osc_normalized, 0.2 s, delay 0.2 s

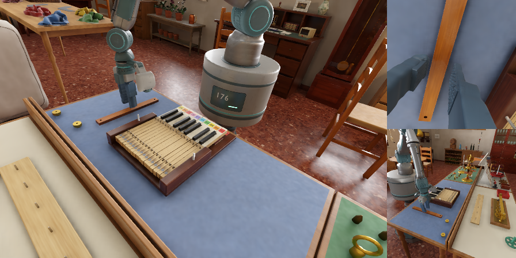R 349 -355 763, 4 12 -99, 32 94 13, 36. Base. Camera 920 119 1196, -76 -25 -60, -39 92 10

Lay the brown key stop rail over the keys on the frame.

[0.003, -0.004, -0.069, 0.000, 0.000, 0.000, 0.20, 0.000, 0.000, 0.000]
